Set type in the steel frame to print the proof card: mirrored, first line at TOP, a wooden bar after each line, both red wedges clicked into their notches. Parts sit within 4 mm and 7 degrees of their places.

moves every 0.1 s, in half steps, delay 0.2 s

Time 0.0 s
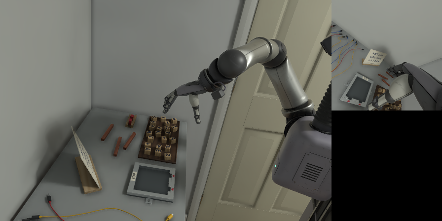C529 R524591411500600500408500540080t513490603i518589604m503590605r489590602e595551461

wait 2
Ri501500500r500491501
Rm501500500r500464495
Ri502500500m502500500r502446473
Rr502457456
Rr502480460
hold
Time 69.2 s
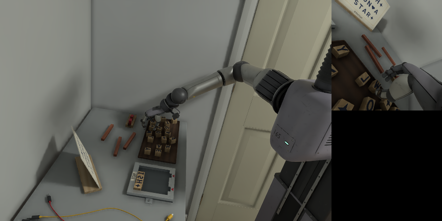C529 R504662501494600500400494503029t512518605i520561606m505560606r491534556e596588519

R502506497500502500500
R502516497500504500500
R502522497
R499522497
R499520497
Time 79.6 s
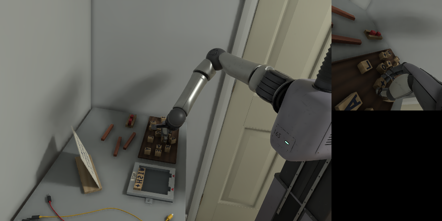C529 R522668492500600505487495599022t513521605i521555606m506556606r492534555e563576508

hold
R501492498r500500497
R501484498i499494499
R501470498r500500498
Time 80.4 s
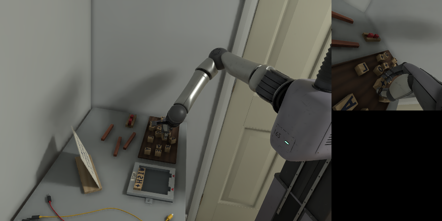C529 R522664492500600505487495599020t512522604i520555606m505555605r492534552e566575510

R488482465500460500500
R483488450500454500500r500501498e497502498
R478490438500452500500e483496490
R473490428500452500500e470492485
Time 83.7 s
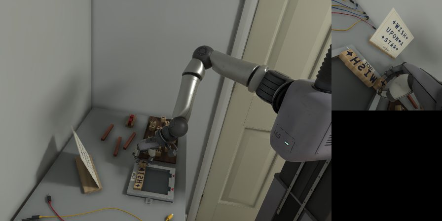C529 R502664442495600501401495511020t512522604i520554606m505555605r492536547e547571493

R501508498
R501510498
R501512498
R501512498
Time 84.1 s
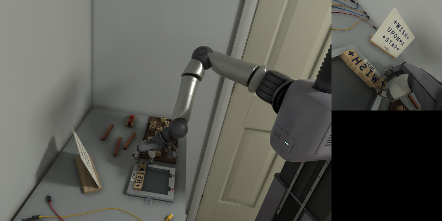C529 R501664442495600501401495511020t512522604i520554606m505555605r492536547e546572492

R503510499t500507499i499495499m500497500
R502506501t500502500i500498500m500499500
Rt500499500i500501500m500501500
Rt500498500i500502500m500502500
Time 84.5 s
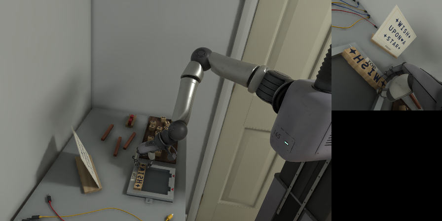C529 R502667442495600501401495511021t512521605i520554606m505555606r492536547e546573491

R501498498t500497500i500504500m500504500
R501494498
R501488498t501499500i500504500r500499502
R501480498r500499504
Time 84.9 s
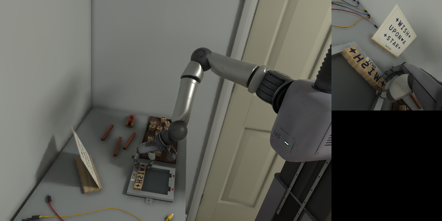C529 R501667442495600501401495511026t512519605i520557606m505558606r492536547e546573491

R501474498t501505500i500497500m500496500r500498508
R498472503t500506499i500494499m500497499r500499506
R491472511500498500500t500504500i500496500m500497500
R478476526500496500500i500499500
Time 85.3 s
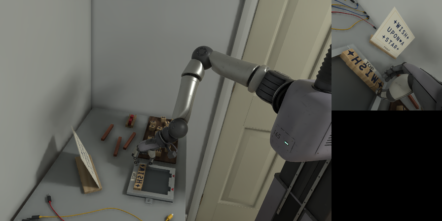C529 R501664442495600501401495511025t513520605i520558606m505558606r492534553e546571492

R461482542500496500500r500500501
R444486564500494500500e527496530
R427490580500494500500e527498530
R418494593500494500500
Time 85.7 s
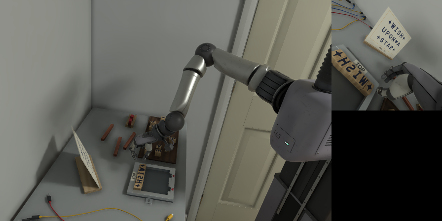C529 R497660447495600500401495509020t513523605i520556606m505556606r492534555e549569495

R414500596499494502500
R422506589500494500500
R432508576502494501500
R448508557
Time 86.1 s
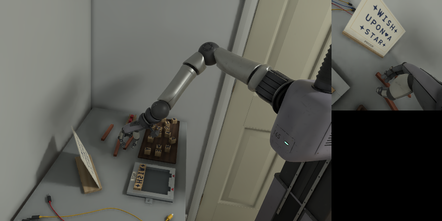C529 R483660463495600500400495505020t513523605i520556606m505556606r492534556e553568499

R464506542501496503500
R479504525
R489502515500498500500
hold
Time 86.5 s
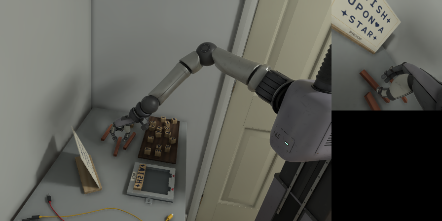C529 R474662473495600500400495502020t513523605i520556606m505556606r492534556e550568496

hold
hold
hold
R500506500
R498518499
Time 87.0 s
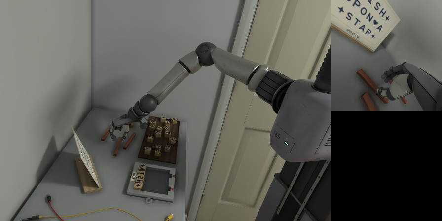C529 R473662474495600500400495502020t513523605i520556606m505556606r492534556e549568495

R499534497
R499546497
R501542498
R501530498499498502500
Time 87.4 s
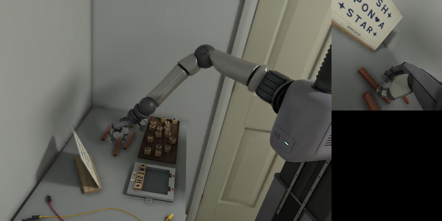C529 R473666474495600500400495502020t513523605i520556606m505556606r492534556e548570494

hold
hold
R503500499502500501500
Rt500505500i500494500m500495500
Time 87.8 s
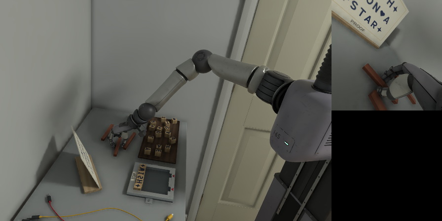C529 R473671474495600499400495501020t513523605i520556606m505556606r492534556e547575493

Rt500506500i500493500m500494500
Ri500493500m500494500
Rt500506499i500492499m500494499
Rt500501499i500498499m500494499
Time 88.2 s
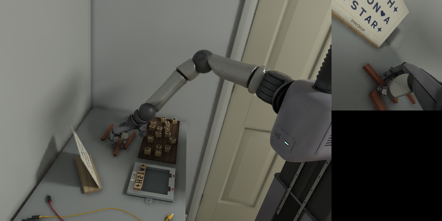C529 R473671474494600500400494501014t513526605i520552606m505552606r492534556e548575494

Rt500505499i499496499m500498499
Rt501510497i498495498m500498498r500500498
Rt501512497m500497498
R501498498r500500497
R500492500
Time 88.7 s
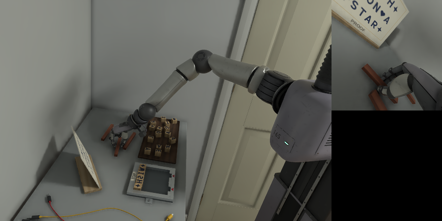C529 R473671474494600500400494501010t513526605i520548606m505549605r492534555e548575494

R500482500i499494498r500500498
R501466498
R502454497r500500498e508472510
R505450491e515466514
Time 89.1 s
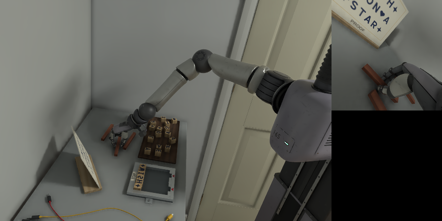C529 R473671474495600500400495501009t513527605i520549606m505549605r492534553e548575494

R512454488r500500498e513470513
R522466474500502500500e516482516
R536476458r500501498
R553482438500504500500
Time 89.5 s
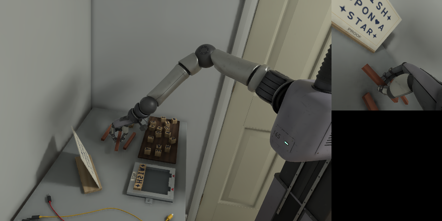C529 R473663473494600500400494501009t513527605i520548606m505549605r492534550e550569496

R566484423
R575486412500504500500r500501499
R578488407
R580494403
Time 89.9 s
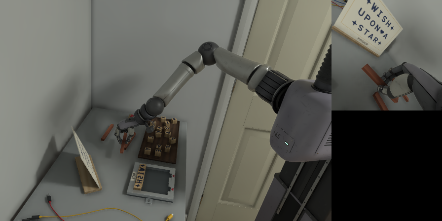C529 R481659464494600500400494503009t513527605i520548606m505549605r492535548e553568499

R582500404500502500500e480506479
R582506404e472510469
R581510406500504500500e464514458
R574514414
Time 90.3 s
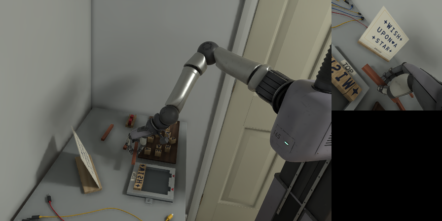C529 R494658448494600501400494504009t513527605i520548606m505549605r492535548e551568497

R564514426
R550512443498502499500
R535508460
R521504475
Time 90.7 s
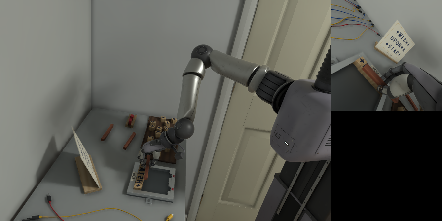C529 R507660433494600501400494506009t513527605i520548606m505549605r492535548e545570489

R514502485
hold
hold
hold
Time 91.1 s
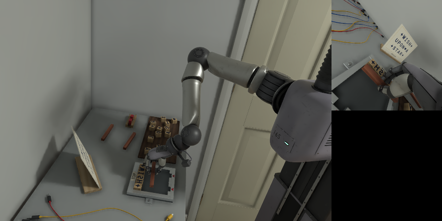C529 R511662428494600500400494507009t513527605i520548606m505549605r492535548e542571485

hold
R500506500507506500500
R498514503513512498500
R499522502513512498500
R500526500510506499500
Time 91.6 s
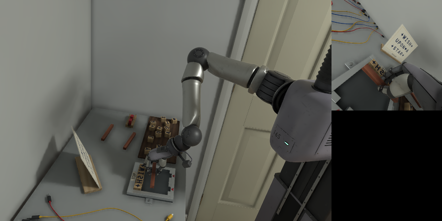C529 R512662428495600501400494508009t513527605i520548606m505549605r492535548e541571484

R500522496
R501516494
R501510494497500501500
R502506497492500502500
